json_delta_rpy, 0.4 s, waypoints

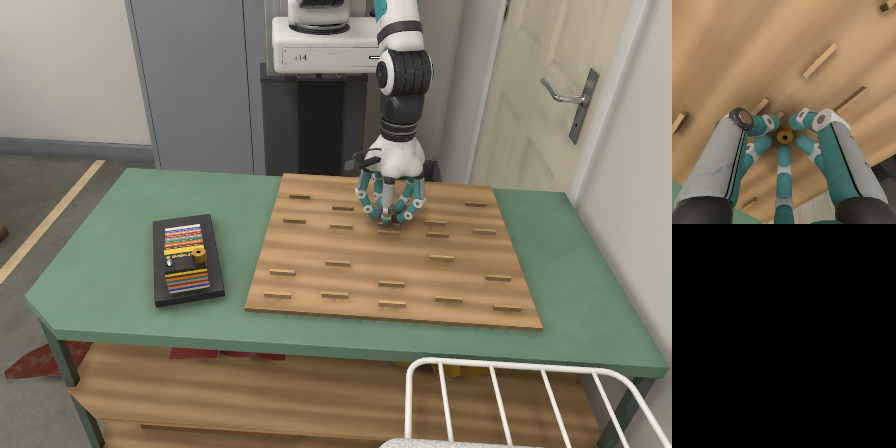R 562 85 29, 1 0 -100, -94 35 -1, 31, tips 0 -23 146, 23 -7 147, 14 19 147, -14 20 147, -23 -8 147. Base. Camera 1319 -119 540, -81 12 -57, 12 99 3

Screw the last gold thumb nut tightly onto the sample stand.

{"arm": {"position": {"x": -1.9, "y": 0.0, "z": -2.7}, "rotation": {"roll": 0.1, "pitch": 0.4, "yaw": 0.0}, "grip": 0.13, "thumb": {"thumb_x": 0.0, "thumb_y": 4.5, "thumb_z": 1.3}, "index": {"index_x": -6.7, "index_y": 2.7, "index_z": 0.2}, "middle": {"middle_x": -4.0, "middle_y": -5.5, "middle_z": 0.2}, "ring": {"ring_x": 3.9, "ring_y": -5.1, "ring_z": 0.1}, "little": {"little_x": 6.6, "little_y": 2.7, "little_z": 0.2}}}
